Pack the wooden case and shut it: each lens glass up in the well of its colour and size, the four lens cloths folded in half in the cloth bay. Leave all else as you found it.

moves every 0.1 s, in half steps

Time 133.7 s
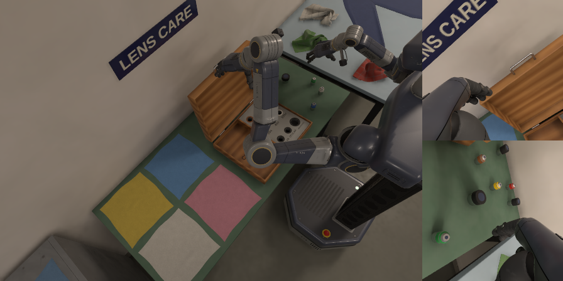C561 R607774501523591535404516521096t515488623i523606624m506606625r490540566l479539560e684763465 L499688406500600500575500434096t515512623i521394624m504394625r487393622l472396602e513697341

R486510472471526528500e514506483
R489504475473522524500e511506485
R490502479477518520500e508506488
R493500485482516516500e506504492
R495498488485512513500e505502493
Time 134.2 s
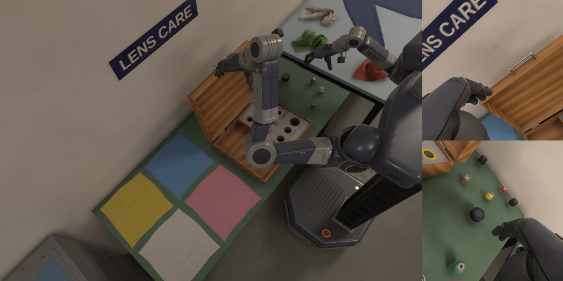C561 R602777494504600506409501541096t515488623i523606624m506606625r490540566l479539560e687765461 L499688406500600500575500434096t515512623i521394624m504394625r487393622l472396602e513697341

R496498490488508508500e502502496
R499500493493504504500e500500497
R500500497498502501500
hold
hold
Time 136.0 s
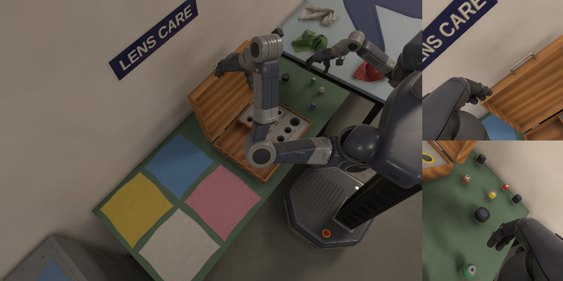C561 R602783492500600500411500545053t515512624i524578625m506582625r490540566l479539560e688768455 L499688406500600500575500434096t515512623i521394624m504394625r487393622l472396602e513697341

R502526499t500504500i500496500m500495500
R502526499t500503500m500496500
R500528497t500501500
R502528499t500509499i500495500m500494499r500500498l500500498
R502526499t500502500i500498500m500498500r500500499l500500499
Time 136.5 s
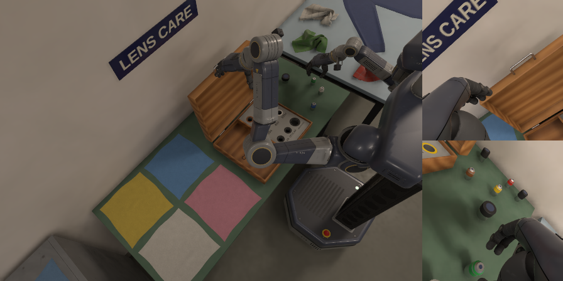C561 R602791492500600500411500545039t515520624i524574625m506574625r490540565l479539559e688772449 L499688406500600500575500434096t515512623i521394624m504394625r487393622l472396602e513697341

R502526499i500501500m501501500r499500500e502506487
R502526499r500500501l500500501
R502524499
R502520499
R502518499
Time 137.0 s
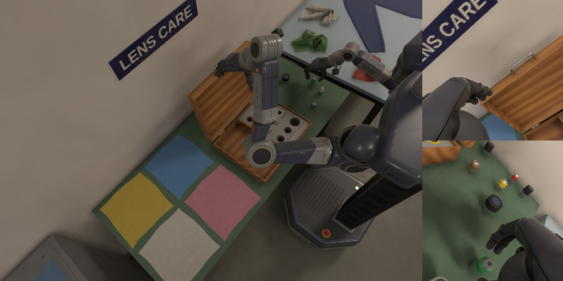C561 R602797492500600500411500545043t515518624i524576625m507576625r490540566l478539560e688774445 L499688406500600500575500434096t515512623i521394624m504394625r487393622l472396602e513697341

R502514499
R500508497
R502504499
R502502499
hold
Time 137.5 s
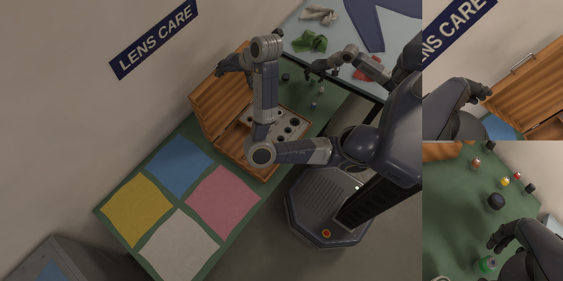C561 R602799492500600500411500545043t515518624i524576625m507577625r490540566l478539560e687775443 L499688406500600500575500434096t515512623i521394624m504394625r487393622l472396602e513697341

hold
hold
R504502499
R506504500
R504504499498500501500
hold
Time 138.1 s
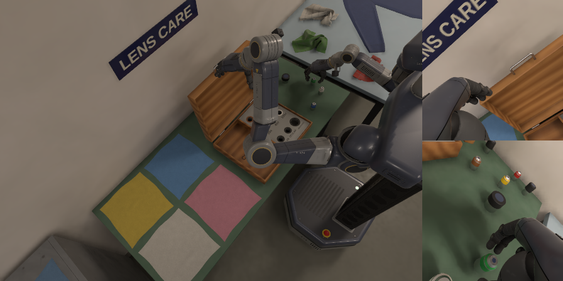C561 R602800492500600499411500545043t515518624i524576625m507577625r490540566l478539560e688775443 L499688406500600500575500434096t515512623i521394624m504394625r487393622l472396602e513697341

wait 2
Rt500506500i500495500m500495500
hold
Ri500495500m500495500
Rt500504500i500495500m500495500
Rt500504500i500495500m500495500
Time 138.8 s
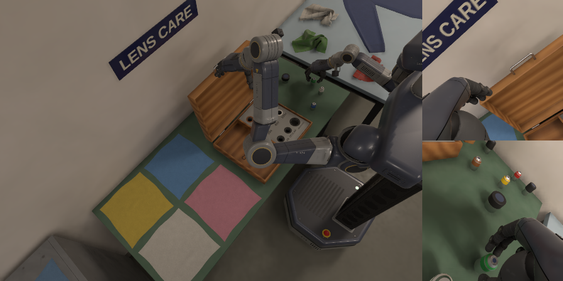C561 R602800492500600499411500545031t515524624i524570625m507570625r490540566l478539560e688775442 L499688406500600500575500434096t515512623i521394624m504394625r487393622l472396602e513697341

Rt500504500i500495500m500495500
Rt500504500i500495500m500495500
Rt500505500i500495500m500495500
Rt500505500i500494500m500495500
Rt499500500i500499500m500495500
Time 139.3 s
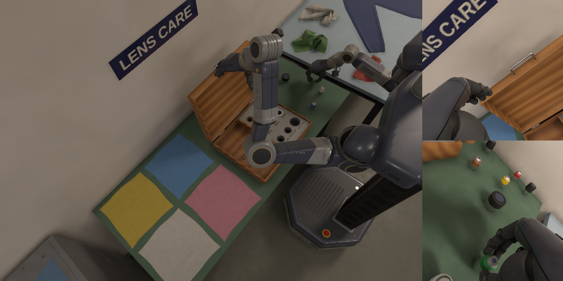C561 R602800492500600499411500545019t515529625i524563626m507563626r490540566l478539560e688775442 L499688406500600500575500434096t515512623i521394624m504394625r487393622l472396602e513697341

Rt500503499i499497499m500499499
Rt501508497i499496498m499498498r500500499l500500498
Rt501512496i499495498m499497498r500500497l501500497
Rt501509498
Rr500500497l501501497
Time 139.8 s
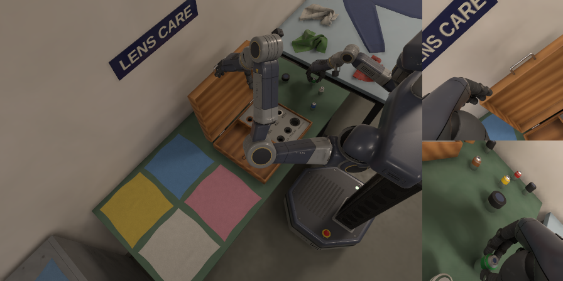C561 R602800492500600499411500545017t515530624i524563625m506562625r490540564l479539557e688775442 L499688406500600500575500434096t515512623i521394624m504394625r487393622l472396602e513697341

Rr500500497
Rt501509498r500500497l500500498
Rr500500497l500500498
Rr500500497l500500498
R502494499i499494499l500501498
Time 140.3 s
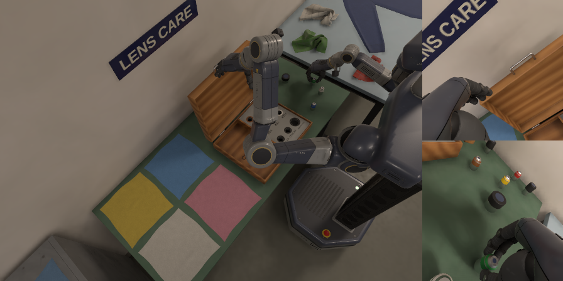C561 R602800492500600499411500545017t515530624i524563625m506562625r490540560l479540554e688775442 L499688406500600500575500434096t515512623i521394624m504394625r487393622l472396602e513697341

R502488499t501510498m500496499r500501498l500501498
R502478499
R502468499t501510497l500501499
R502456499m500496498r499501499l500501499
R502446499t501511497i499493498m500495498
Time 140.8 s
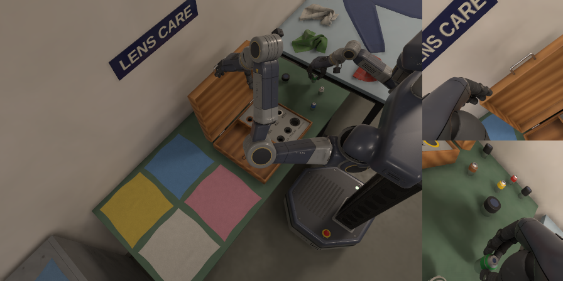C561 R602794492500600499411500545017t515530624i524563626m506562625r490541557l478542551e688773447 L499688406500600500575500434096t515512623i521394624m504394625r487393622l472396602e513697341

R498440494r499501499
R492438488r500501499
R480444477500498500500r500502499e492478549
R469458464e483482544
R455476451500498500500e469490535
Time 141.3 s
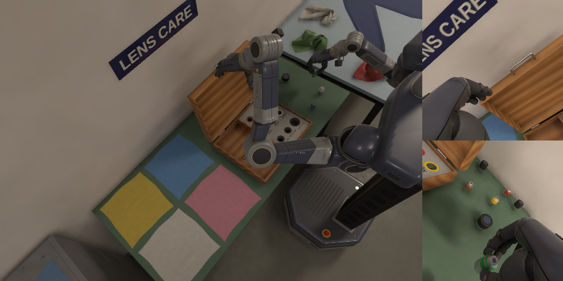C561 R598779487500600500410500544017t515530624i524563626m506562625r490543556l478542551e686768458 L499688407500600500575500434096t515512623i521394624m504394625r487393622l472396602e513697341

R445488442e458498528
R441496435500498500500e450500528
R440500433e444500527
R438500435501498502500e439498527
R438498435501496502500
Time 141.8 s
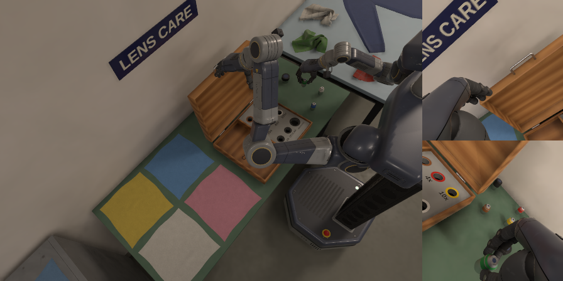C561 R581778471500600500409500543017t515530624i524563626m506562625r490543556l478542551e672767466 L499688406500600500575500434096t515512623i521394624m504394625r487393622l472396602e513697341

R441498435
R441498435500498500500
R440500433500498500500
R438498435e421484513
R439498436501498502500e420482509
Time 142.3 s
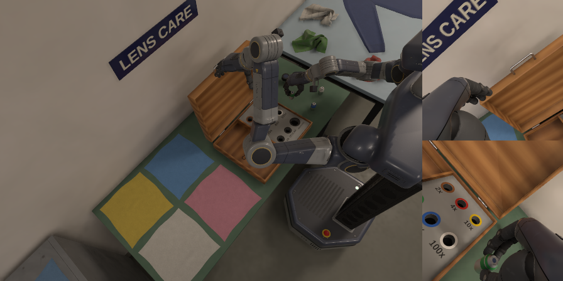C561 R564778453500600500409500541017t515530624i524563626m506562625r490543556l478542551e651765470 L499688406500600500575500434096t515512623i521394624m504394625r487393622l472396602e513697341

R439498436501496502500e419482501
R440500433e420484493
R441498435498498501500e422482486
R441498435e423480482
R439498436501498502500
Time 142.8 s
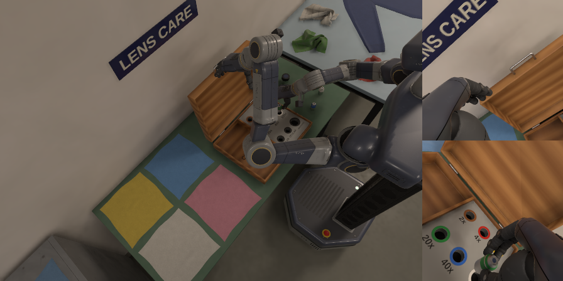C561 R546778435500600500408500539017t515530624i524563626m506562625r490543556l478542551e628760468 L499688406500600500575500434096t515512623i521394624m504394625r487393622l472396602e513697341

R443498438501496502500
R449498444
R459506453
R470514465t500511497m500496498
R482524479
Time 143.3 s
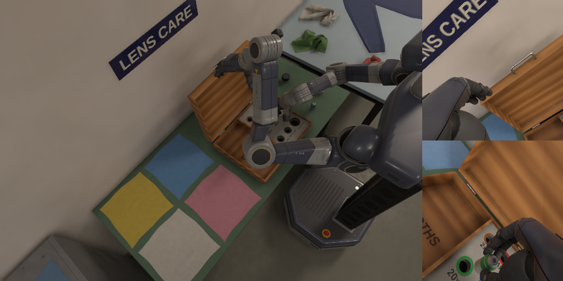C561 R533780421500600501407500537017t515530624i524563626m506562625r490543556l478542551e613756460 L499688406500600500575500434096t515512623i521394624m504394625r487393622l472396602e513697341

R493532492e502506496
R500534497498498501500
R503528500
R504522502
R503514500
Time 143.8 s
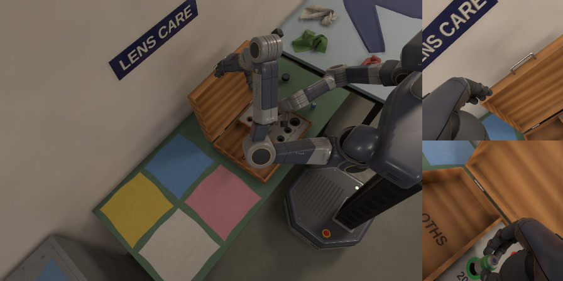C561 R532788420500600500407500536017t514531624i524563626m506562625r490543556l478542551e615758459 L499688406500600500575500434096t515512623i521394624m504394625r487393622l472396602e513697341

R503508500
hold
hold
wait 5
R504498502
R503502503498500501500
